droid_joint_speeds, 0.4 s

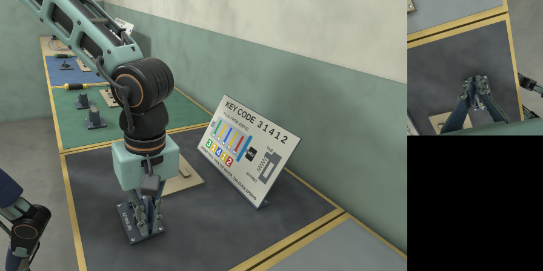R joints 14 60 -10 65 10 56 37, 633 -204 45, 0 -1 -100, -87 -49 0, 6. Torso joints 389. Camera 698 -536 437, 7 87 -49, 100 -3 9

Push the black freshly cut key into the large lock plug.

[-0.03, -0.05, 0.00, 0.11, 0.00, -0.06, 0.02, 1.00, 0.000]
